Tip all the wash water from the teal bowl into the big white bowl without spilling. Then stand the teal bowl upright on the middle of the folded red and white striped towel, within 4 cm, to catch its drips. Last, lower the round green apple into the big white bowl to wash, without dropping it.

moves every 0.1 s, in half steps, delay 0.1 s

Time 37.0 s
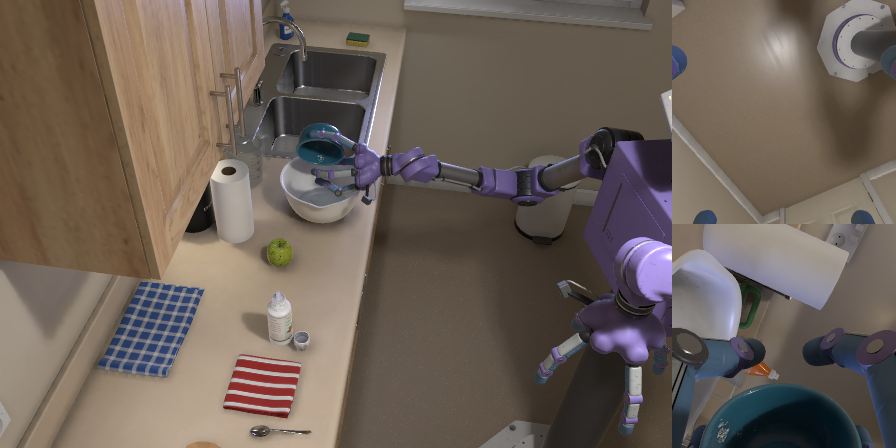C542 R492788629402517514489409540115t500465679i535500679m503600682r397492681 L623744425500600500490500599195t500610679i610500679m500390679r390500679

hold
R500496503498500499500
R500496507491500499500
R498494513482500497500
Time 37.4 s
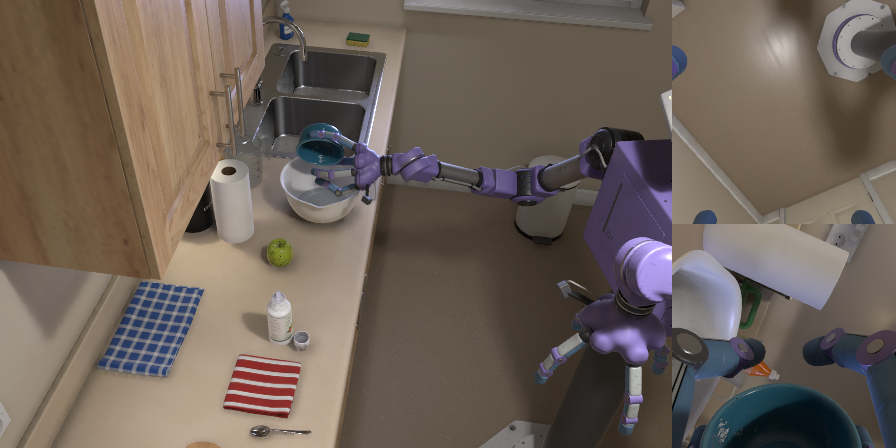C542 R492788629403518514489409541115t500465679i535500679m503600682r397492681 L623744425500600500490500599195t500610679i610500679m500390679r390500679

R498492520472500495500
R497490525465500495500
R496490529460500494500
R497490532457500494500
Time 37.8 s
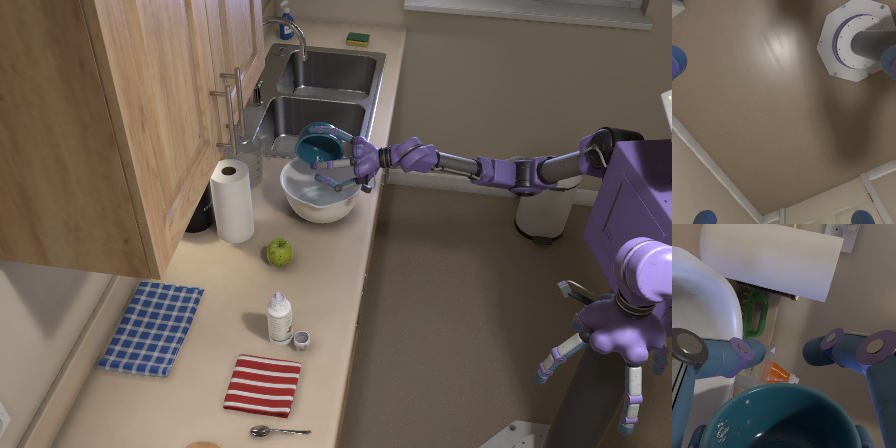C542 R492787633403523509487421560115t500465679i535500679m503600682r397492681 L623744425500600500490500599195t500610679i610500679m500390679r390500679

R497490535459500493500
R496490537460498494500
R495484535460498494500
R489476529459500496500
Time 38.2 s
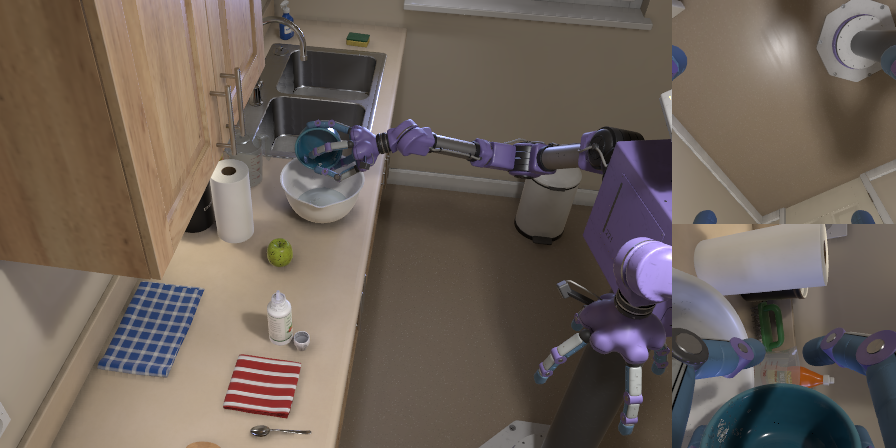C542 R491785640404529500483446582115t500465679i535500679m503600682r397492681 L623744425500600500490500599195t500610679i610500679m500390679r390500679

R481468516459502496500
R467460491462504495500
R453454467462502495500
R435452440465502497500
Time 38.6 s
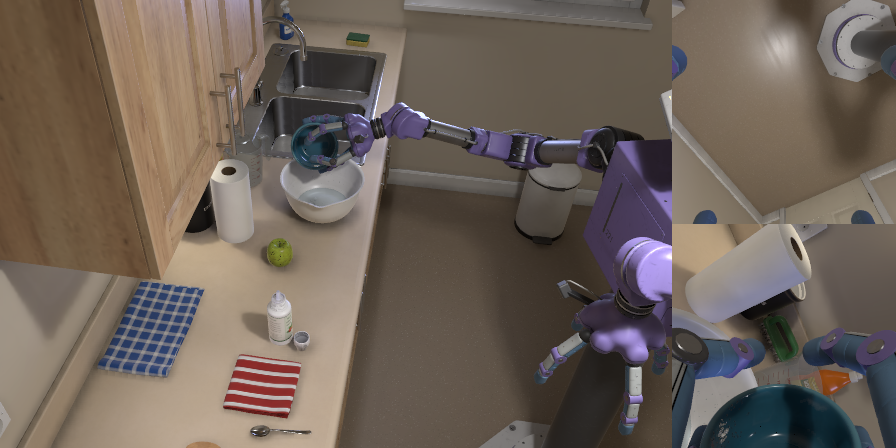C542 R486779643405531491483476596116t500465679i535500679m502601682r397492681 L623744425500600500490500599195t500610679i610500679m500390679r390500679

R427458419469502495500
R431468400473502496500
R443480389479500495500
R462490383483498493500
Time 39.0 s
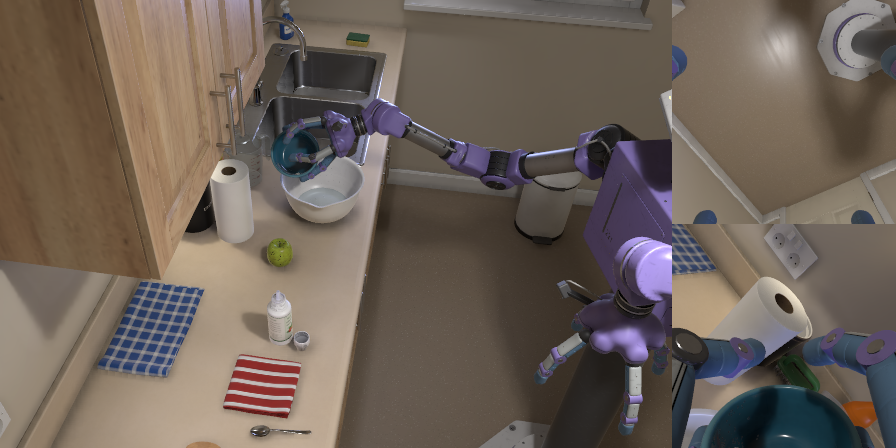C542 R472771626407531483483503598116t500465679i535500679m502601682r397493681 L623744425500600500490500599195t500610679i610500679m500390679r390500679

R476494378487496494500
R484498376491492496500
R486500378492490497500
R483498378494488498500
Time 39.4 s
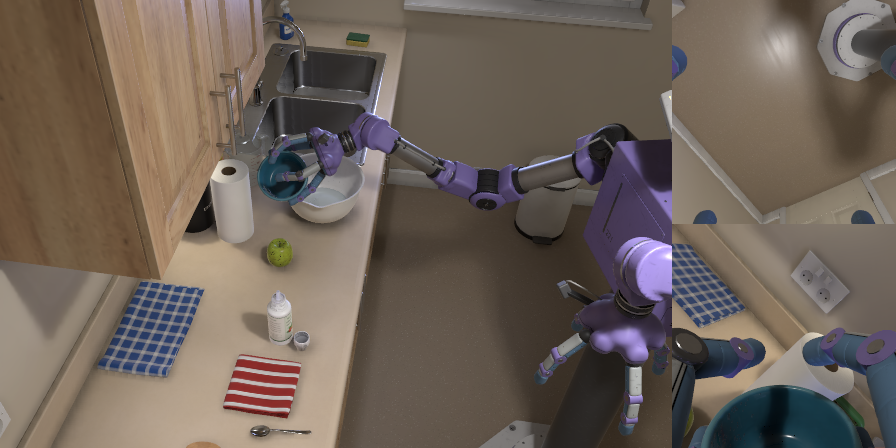C542 R465770600409533476480515597116t500465679i535500679m502601681r397493681 L623744425500600500490500599195t500610679i610500679m500390679r390500679

R479496377493486500500
R476490378494486501500
R477490379496488502500
R477486379498488503500
